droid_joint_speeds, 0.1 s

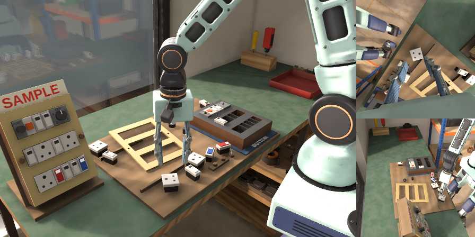R joints 12 18 31 126 -15 39 -101, 387 103 113, 0 0 -100, 76 66 0, 54. Torso joints 385. Base. Camera -5 668 611, 48 -73 -49, -83 -56 2

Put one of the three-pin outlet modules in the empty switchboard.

[-0.09, 0.10, -0.02, -0.01, -0.09, -0.08, 0.11, 0.61, 0.000, 0.000, 0.000, 0.00]
